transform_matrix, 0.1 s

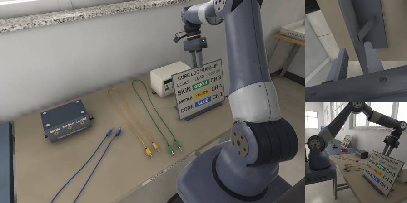R 497 -213 222, -43 3 -90, 90 -4 -43, 31. Base. Camera -18 364 645, 64 -40 -66, -53 -85 -1
matrix: 0.051 0.901 -0.431 0.497 0.999 -0.043 0.028 -0.213 0.006 -0.432 -0.902 0.222; gripper: 0.031
base: 0.000 0.000 0.000

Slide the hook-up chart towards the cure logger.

matrix: 0.049 0.902 -0.429 0.488 0.999 -0.042 0.026 -0.212 0.006 -0.430 -0.903 0.200; gripper: 0.022
